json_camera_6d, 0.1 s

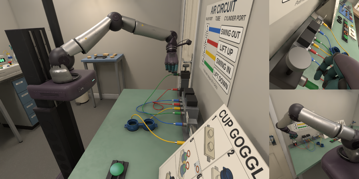R 245 -88 858, 14 90 42, -21 44 -87, 13, tips 15 26 107, 18 65 108, 7 44 65, -10 42 58, -22 41 52. Base. Camera 454, -7 -90 -43
{"arm": {"position": [0.245, -0.088, 0.858], "rotation": [0.967, -0.034, -0.254, -0.214, 0.440, -0.872], "gripper": 0.013, "thumb": [0.015, 0.026, 0.107], "index": [0.018, 0.065, 0.108], "middle": [0.007, 0.044, 0.065], "ring": [-0.010, 0.042, 0.058], "little": [-0.022, 0.041, 0.052]}, "base": [0.000, 0.000, 0.000]}

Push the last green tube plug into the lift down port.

{"arm": {"position": [0.206, -0.117, 0.852], "rotation": [0.967, -0.033, -0.254, -0.214, 0.440, -0.872], "gripper": 0.016, "thumb": [0.017, 0.026, 0.107], "index": [0.017, 0.068, 0.108], "middle": [0.007, 0.044, 0.071], "ring": [-0.010, 0.040, 0.063], "little": [-0.021, 0.040, 0.057]}, "base": [0.000, 0.000, 0.000]}
